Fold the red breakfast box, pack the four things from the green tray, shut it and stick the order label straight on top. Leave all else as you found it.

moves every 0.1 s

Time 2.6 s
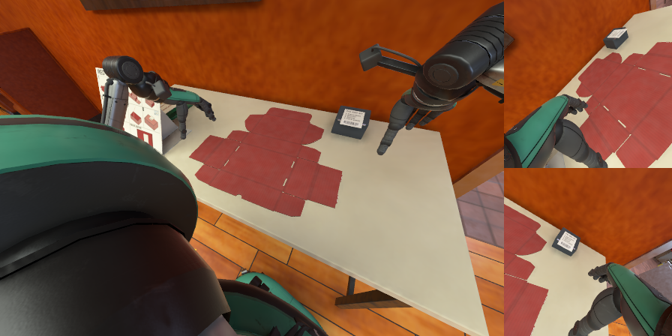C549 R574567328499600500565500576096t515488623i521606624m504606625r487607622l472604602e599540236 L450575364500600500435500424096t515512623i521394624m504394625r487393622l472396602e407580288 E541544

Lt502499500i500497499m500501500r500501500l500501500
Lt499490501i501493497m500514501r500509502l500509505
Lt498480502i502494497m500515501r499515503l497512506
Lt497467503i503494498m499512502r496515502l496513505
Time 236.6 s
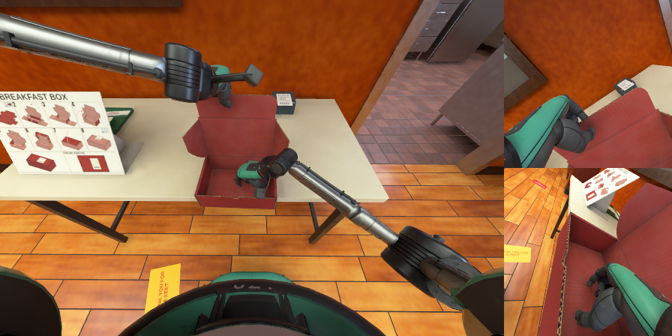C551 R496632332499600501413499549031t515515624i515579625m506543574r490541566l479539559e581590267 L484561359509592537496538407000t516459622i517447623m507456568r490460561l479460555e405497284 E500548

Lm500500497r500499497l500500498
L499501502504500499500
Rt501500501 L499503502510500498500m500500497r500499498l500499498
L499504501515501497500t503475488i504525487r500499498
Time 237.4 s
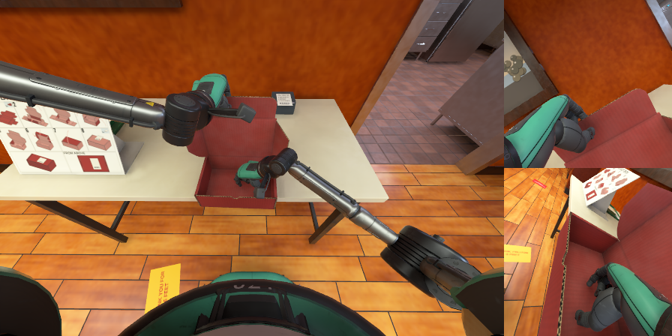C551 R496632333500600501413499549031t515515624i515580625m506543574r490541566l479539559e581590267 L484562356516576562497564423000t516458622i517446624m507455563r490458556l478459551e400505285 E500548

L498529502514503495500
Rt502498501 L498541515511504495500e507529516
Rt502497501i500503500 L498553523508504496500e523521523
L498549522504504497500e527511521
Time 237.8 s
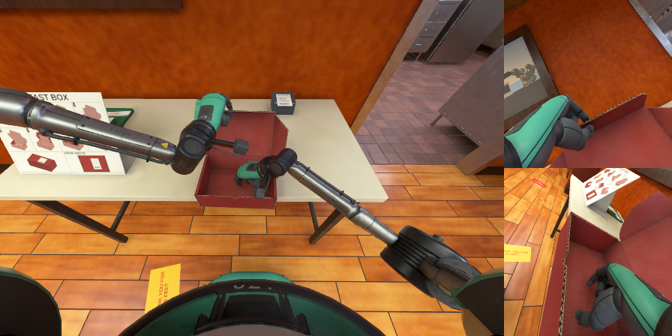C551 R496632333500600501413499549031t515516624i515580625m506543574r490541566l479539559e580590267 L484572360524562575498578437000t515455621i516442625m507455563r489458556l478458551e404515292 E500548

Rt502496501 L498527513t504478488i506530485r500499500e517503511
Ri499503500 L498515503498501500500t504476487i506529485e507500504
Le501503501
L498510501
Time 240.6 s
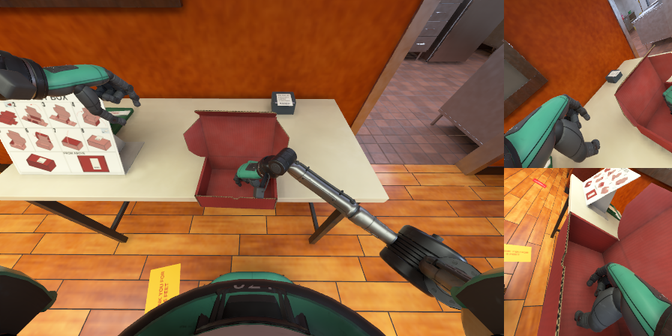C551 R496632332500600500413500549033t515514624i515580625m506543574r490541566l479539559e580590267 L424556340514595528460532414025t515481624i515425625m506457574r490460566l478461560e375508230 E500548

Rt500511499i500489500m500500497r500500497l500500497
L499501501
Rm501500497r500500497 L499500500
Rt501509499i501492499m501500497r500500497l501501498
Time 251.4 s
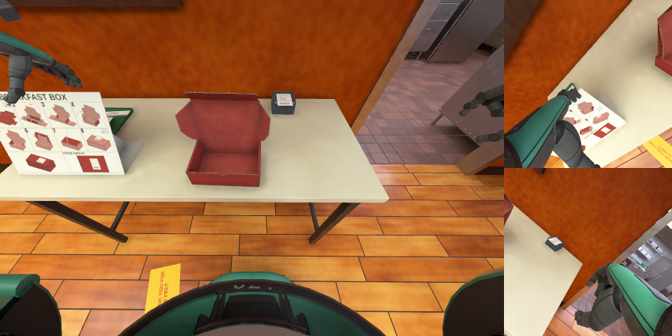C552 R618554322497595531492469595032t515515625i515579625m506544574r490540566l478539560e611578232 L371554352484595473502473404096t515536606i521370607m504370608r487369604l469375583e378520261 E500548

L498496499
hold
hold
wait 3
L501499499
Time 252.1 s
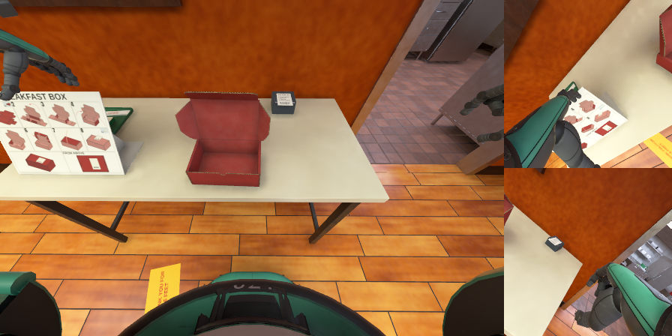C552 R618554322497595531492469595032t515515625i515579625m506544574r490540566l478539560e611578232 L371553352483595472503472404096t515536606i521370607m504370608r487369604l469375583e378520261 E500548

hold
hold
L500499500
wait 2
B500502500
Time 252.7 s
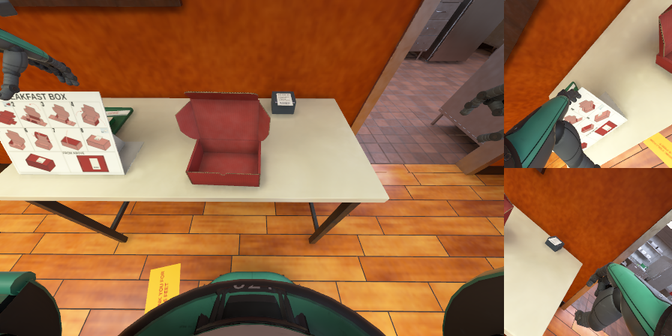C552 R618554322497595531492469595032t515515625i515579625m506544574r490540566l478539560e611578232 L371553352483595472503472404096t515536606i521370607m504370608r487369604l469375583e378520261 E500548

B500505498
B500510496
B500514494
B500519492
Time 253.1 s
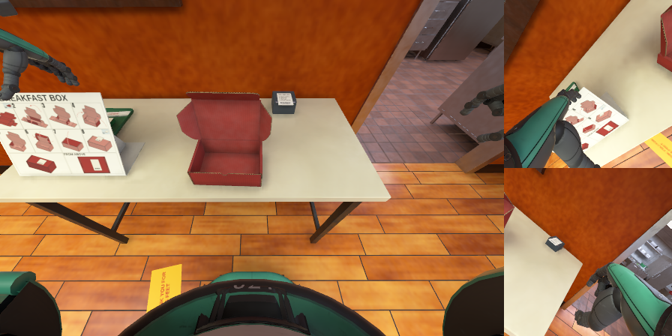C552 R618554322497595531492469595032t515515625i515579625m506544574r490540566l478539560e611578232 L371552352483595472503472404096t515536606i521370607m504370608r487369604l469375583e378520261 E500548

B500524489
B500528487
B500532486
B500536484
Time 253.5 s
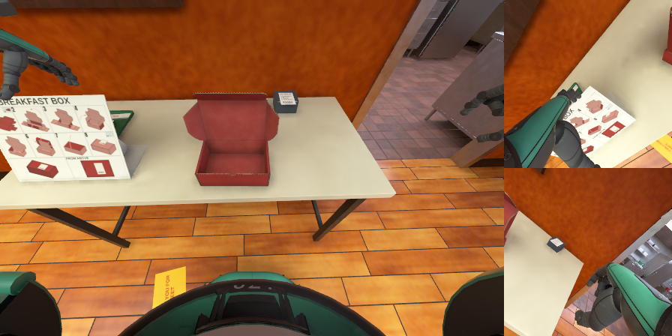C552 R618554322497595531492469595032t515515625i515579625m506544574r490540566l478539560e611578232 L371553352483595472503472404096t515536606i521370607m504370608r487369604l469375583e378520261 E500548

B500541482
B501544480
B501547479
B501550477
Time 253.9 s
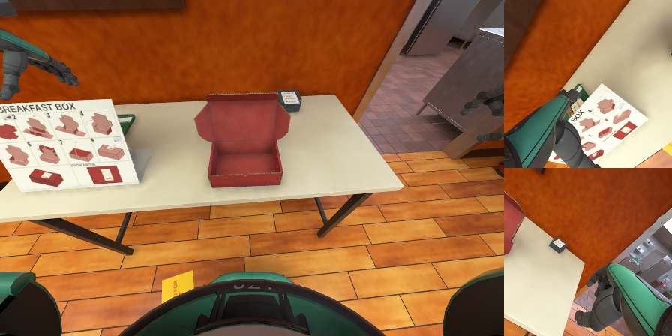C552 R618554322497595531492469595032t515515625i515579625m506544574r490540566l478539560e611578232 L371553352483595472503472404096t515536606i521370607m504370608r487369604l469375583e378520261 E500548

B500553476
B500556475
B501558474
B501560473
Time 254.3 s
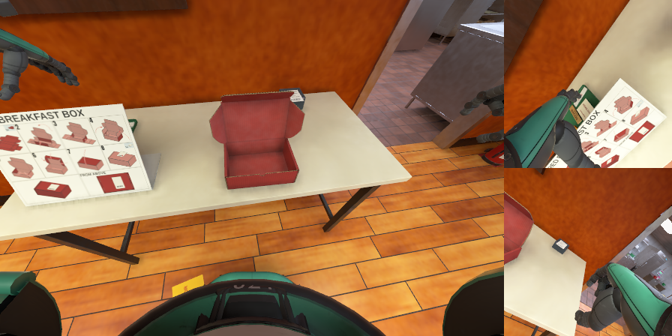C552 R618554322497595531492469595032t515515625i515579625m506544574r490540566l478539560e611578232 L371552352483595472503472404096t515536606i521370607m504370608r487369604l469375583e378520262 E500548

B501562473
B501563472
B501564471
B501564471
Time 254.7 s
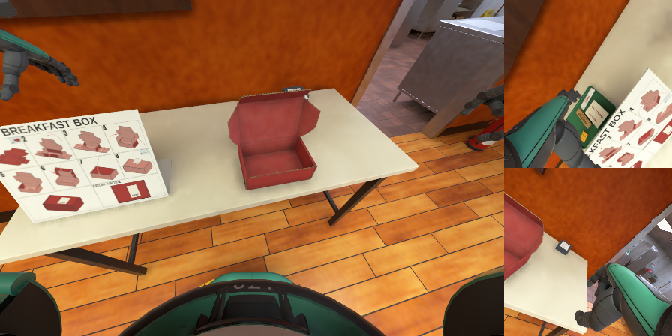C552 R618554322497595531492469595032t515515625i515579625m506544574r490540566l478539560e611578232 L371553352483595472503472404096t515536606i521370607m504370608r487369604l469375583e378520261 E500548

B501565472
B501564472
B501564471
R500500500 B501563471
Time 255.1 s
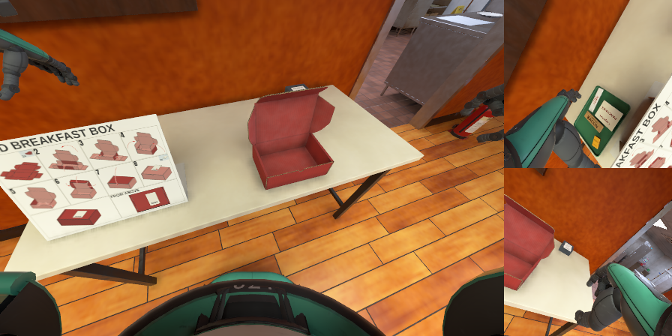C552 R618554322497595531492469595032t515515625i515579625m506544574r490540566l478539560e611578232 L371553352483595472503472404096t515536606i521370607m504370608r487369604l469375583e378520261 E500548

B501562472
B501560474
B501558474
B501556475
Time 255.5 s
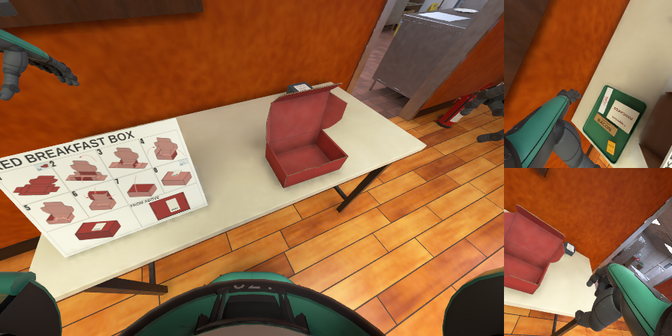C552 R618554322497595531492469595032t515515625i515579625m506544574r490540566l478539560e612578232 L371553352483595472503472404096t515536606i521370607m504370608r487369604l469375583e379520261 E500548

B501553476
B501551478
B500547479
B500544480
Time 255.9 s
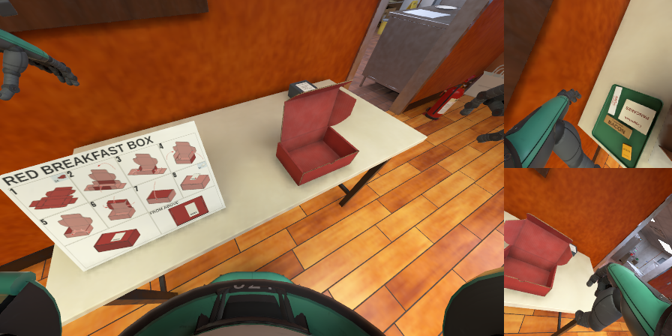C552 R618554322497595531492469595032t515515625i515579625m506544574r490540566l478539560e612578232 L371553352483595472503472404096t515536606i521370607m504370608r487369604l469375583e379520261 E500548

B500540482
B501537484
B500532485
B500528487
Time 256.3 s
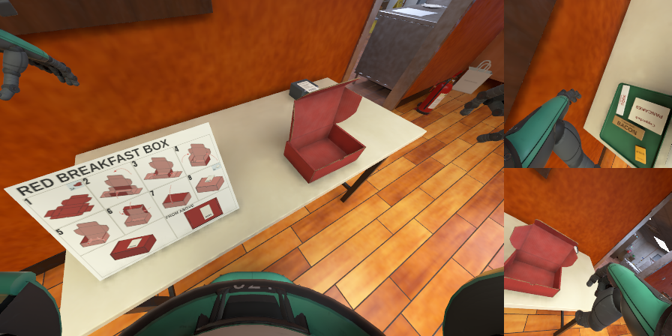C552 R618554322498595531492469595032t515515625i515579625m506544574r490540566l478539560e612578232 L371553352483595472503472404096t515536606i521370607m504370608r487369604l469375583e379520261 E500548

B500524489
B500520492
B500515494
B500510496
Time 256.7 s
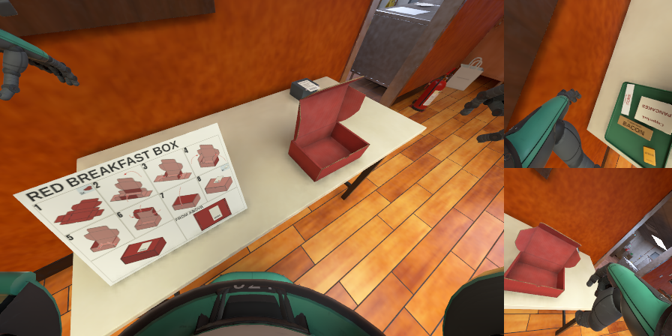C552 R618554322498595531492469595032t515515625i515579625m506544574r490540566l478539560e612578232 L371553352483595472503472404096t515536606i521370607m504370608r487369604l469375583e379520261 E500548

hold
hold
hold
hold
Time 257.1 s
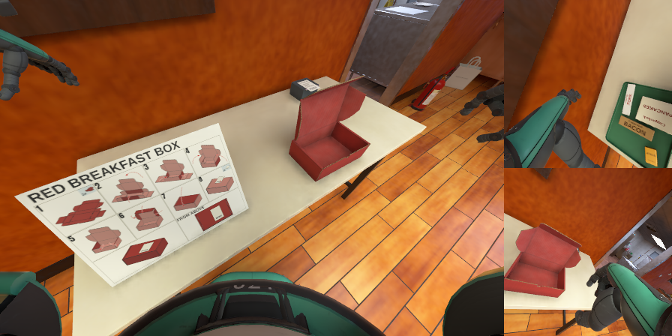C552 R618554322497595531492469595032t515515625i515579625m506544574r490540566l478539560e611578232 L371553352483595472503472404096t515536606i521370607m504370608r487369604l469375583e378520261 E500548

hold
hold
hold
Le501492499
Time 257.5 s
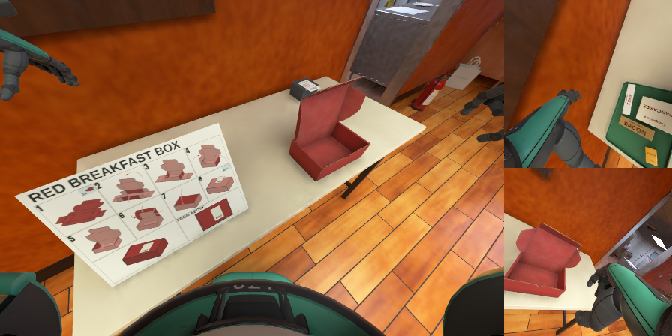C552 R618554322497595531492469595032t515515625i515579625m506544574r490540566l478539560e612578232 L371553352483595472503472404096t515536606i521370607m504370608r487369604l469375583e379520261 E500548

hold
Le501489496
Le501488497
Le502486498
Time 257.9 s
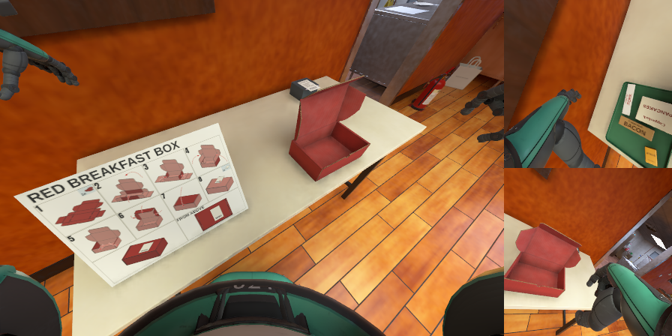C552 R618554322497595531492469595032t515515625i515579625m506544574r490540566l478539560e611578232 L371553352483595472502472404096t515536606i521370607m504370608r487369604l469375583e379515260 E500548

Le503485498
Le503487498
L500499500
hold
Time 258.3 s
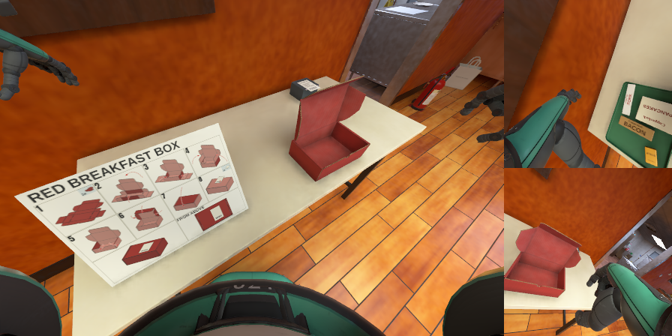C552 R618554322497595531492469595032t515515625i515579625m506544574r490540566l478539560e611578232 L371553352483595472502472404096t515536606i521370607m504370608r487369604l469375583e380510259 E500548

hold
hold
L508503496501507497500t500495505i500505505m500505505r500505505l501504505
L516506493502514495500t500489509i500511509m500511509r500510509l502509510
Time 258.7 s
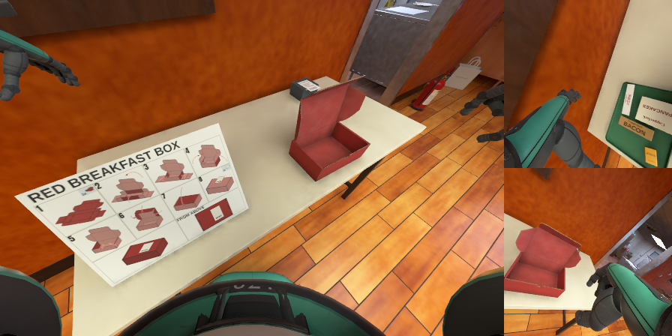C552 R618554322497595531492469595032t515515625i515579625m506544574r490540566l478539560e611578232 L372553352483595473499473404096t515536607i521371608m504370609r487370605l469375584e379511258 E500548

L518507492502518493500t500494506i500502501m500501500r500505505l501504505e492516489
L518507492502518493500t500490506i500505502m500503500r500505504l501504504e493517491
L518509492502518493500t500501500i500504503m500503503r500503502l501502502
L518508493503517493500t500501500i500503503m500503504r500504503
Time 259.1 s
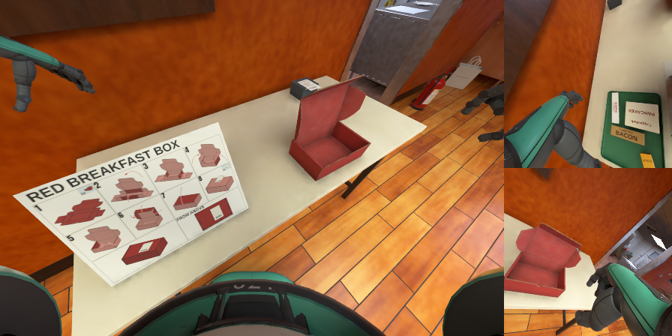C552 R618553322497595531492469595032t515515625i515579625m506544574r490540566l478539560e612578232 L380556348486597480472477407096t515526615i521378613m504376613r487378612l471382591e376517254 E500548

L518508493503517493500t500501500i501502503m500503504
L518508492502517493500t500498501i501502501m500503502
L518508492502518493500i500503502m500503501
L518508492502518493500t501486506i499509504m500506502
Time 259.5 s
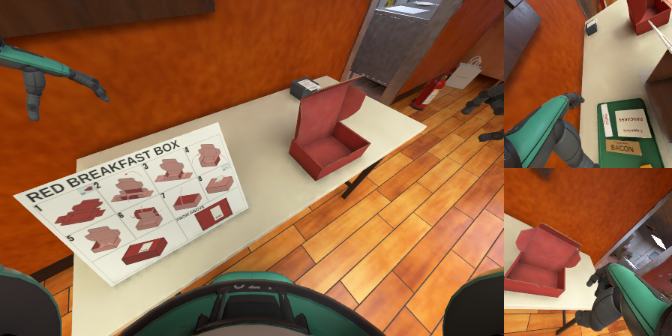C552 R618553322497595531492469595032t515515625i515579625m506544574r490540566l478539560e611578232 L387560346491599487447484417096t515526615i521381616m504380617r487380614l472383593e375520251 E500548

L518508493502518493500t500499500i500501500m500501500
L518508493502517493500t500491504i500504502m500503502
L518508493502517492500t500506497i500495498m500498500
L517509493502517493500t500505498i500497499
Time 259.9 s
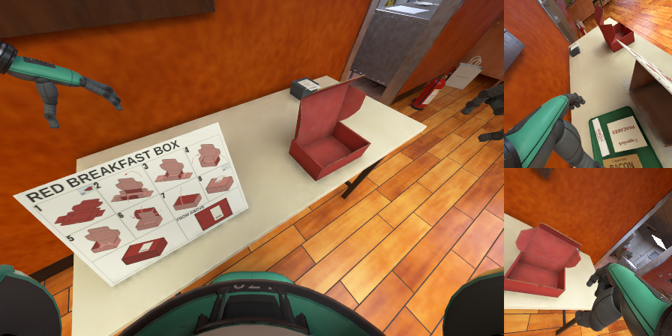C552 R618553322497595531492469595032t515515625i515579625m506544574r490540566l478539560e611578232 L395563343498600492427493433096t515519618i521385618m504383618r487380614l472383593e374522251 E500548

L515513493502516494500
L513520494502513495500
L508534497501508496500
L503547499e500506502
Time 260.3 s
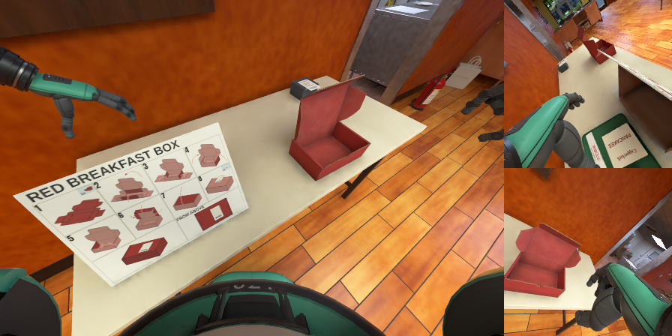C552 R618553322497595531492469595032t515515625i515579625m506544574r490540566l478539560e611578232 L401572341503600494415500448096t515525616i521382616m504381618r487380614l472383593e374525251 E500548

L501554500e501505504
L500555499e501505505
L500555499500499500500
L500555500
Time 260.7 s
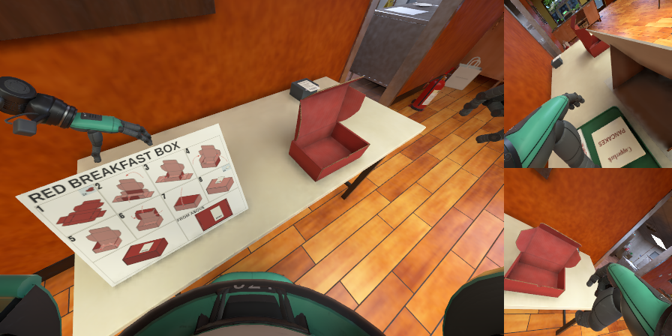C552 R618554322497595531492469595032t515515625i515579625m506544574r490540566l478539560e611578232 L401596341504600494415500448096t515525615i521382616m504381618r487380614l472383593e375528254 E500548

L501554500
L500551500
L500532500
hold
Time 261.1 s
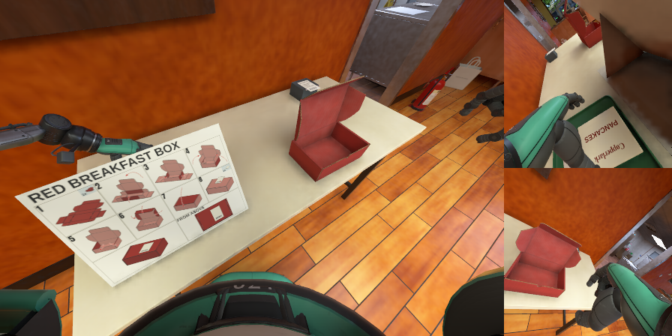C552 R618554322497595531492469595032t515515625i515579625m506544574r490540566l478539560e611578231 L401615341503600493415499448096t515525615i521382616m504381618r487380614l472383593e377532259 E500548

L500500500
hold
L501501500
L506510505501500499500e502509504
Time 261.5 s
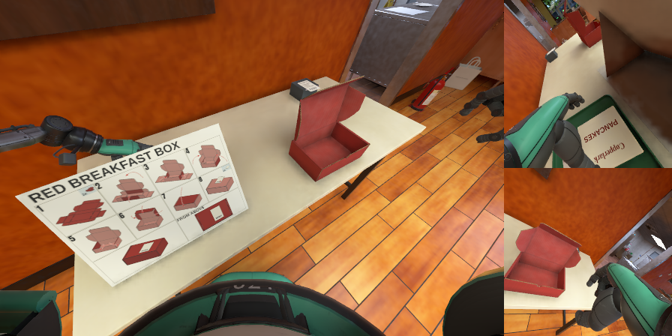C552 R618554322497595531492469595032t515515625i515579625m506544574r490540566l478539560e611578232 L401616341503600494415500447096t515525615i521382616m504381618r487380614l472383593e377532260 E500548

L512519510501500498500e506513513
L515525512501500497500
L515523513
L510520507
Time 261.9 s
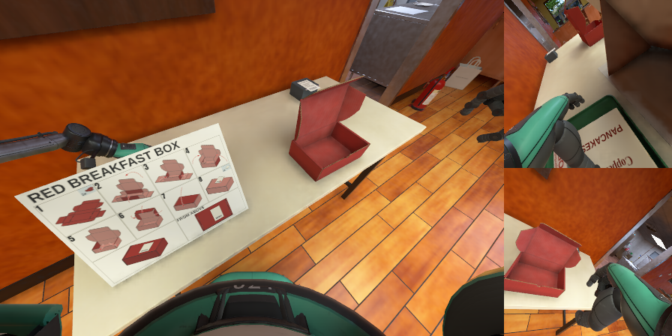C552 R618554322497595531492469595032t515515625i515579625m506544574r490540566l478539560e611578231 L407624346506600495415503448096t515525615i521382616m504381618r487380614l472383593e380537266 E500548

L504513502
L500510499
L499509499
L499508499
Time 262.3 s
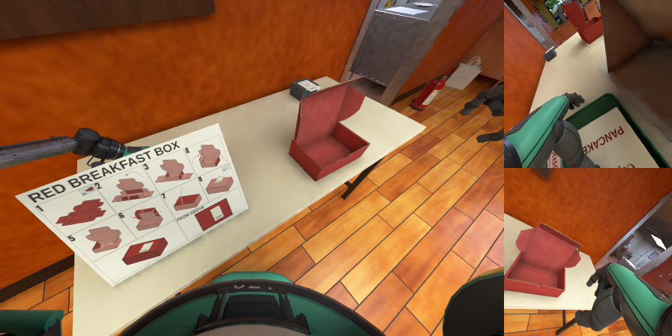C552 R618554322497595531492469595032t515515625i515579625m506544574r490540566l478539560e611578232 L407628347506600495415502447096t516526615i521382616m504381618r487380614l472383593e381539268 E500548

hold
L499507499501500498500
Lt499499501
Lt498498501
Lt498497501r500501501l500501501
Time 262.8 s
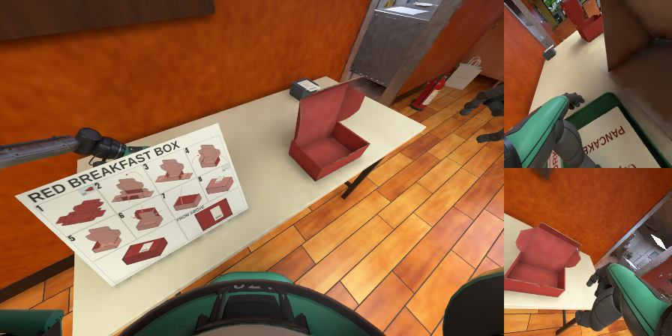C552 R618554322497595531492469595032t515515625i515579625m506544574r490540566l478539560e611578232 L407628348504600495415501447096t517527615i521382616m504381618r487380614l472383593e381539269 E500548

L500504498t498495502i500502501m500501500
L500503500t499491504i500504502m500503501
L502503504t499486506i500507503m500504501
L504503508
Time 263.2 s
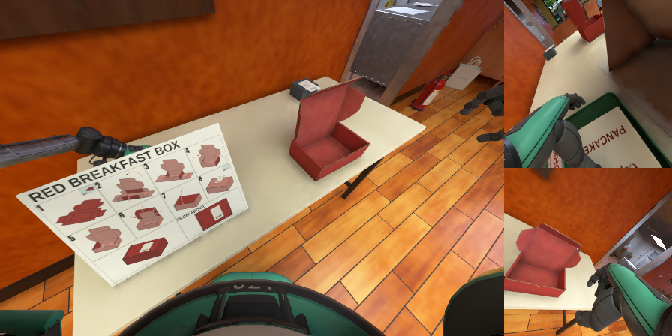C552 R618554322497595531492469595032t515515625i515579625m506544574r490540566l478539560e611578232 L408628349505600495415502447096t518526615i521387619m504384618r487381615l472384594e382540269 E500548

L506503510m500502501
L506503510t497499501i500495498m500497500
L504497506
L499490500t495499500
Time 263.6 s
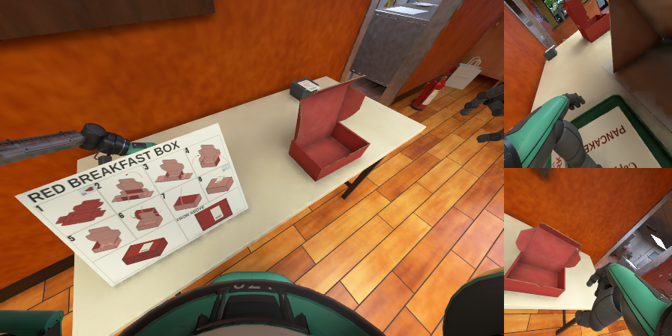C552 R618554322497595531492469595032t515515625i515579625m506544574r490540566l478539560e611578232 L409627351505600495415502447096t517524616i521383617m504382619r487381615l472384594e383540271 E500548

L485485488500501500500t495499500
L474485477499501502500t499500500
L480490481
L492496492499500500500
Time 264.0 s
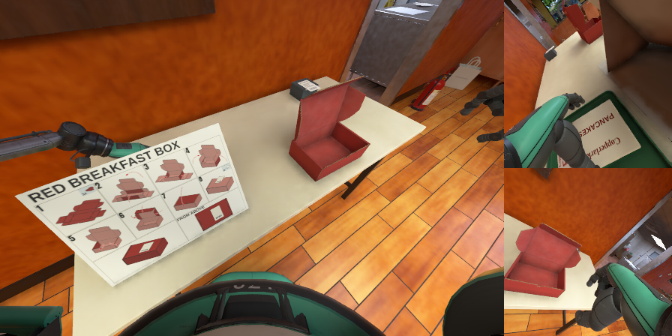C552 R618554322497595531492469595032t515515625i515579625m506544574r490540566l478539560e611578232 L402622345504600495415501448096t514524616i521383617m504382619r487381615l472384594e379537264 E500548

Lt501500500
hold
hold
hold
